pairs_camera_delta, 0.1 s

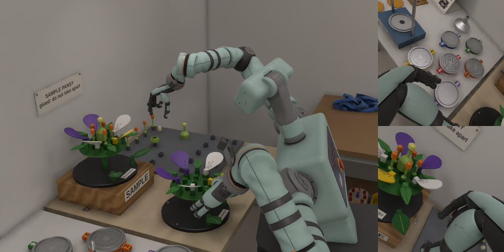R -104 -42 1710, -5 96 26, -85 -18 50, 30, tips 13 10 105, 13 69 105, 6 36 62. L 44 163 1211, -15 9 98, 62 -77 16, 81, tips 13 10 103, 18 -89 104, 3 -89 105. Base. Camera 1680, -3 -91 -41

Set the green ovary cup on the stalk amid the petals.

R: position x=-9 y=-14 z=+55 rotation rx=+1.6 ry=-9.7 rz=-5.4 grip=+1 thumb thumb_x=+0 thumb_y=-1 thumb_z=+0 index index_x=+0 index_y=+0 index_z=+0 middle middle_x=+0 middle_y=+0 middle_z=-1 | L: position x=+0 y=+0 z=+0 rotation rx=-0.1 ry=+0.0 rz=+0.0
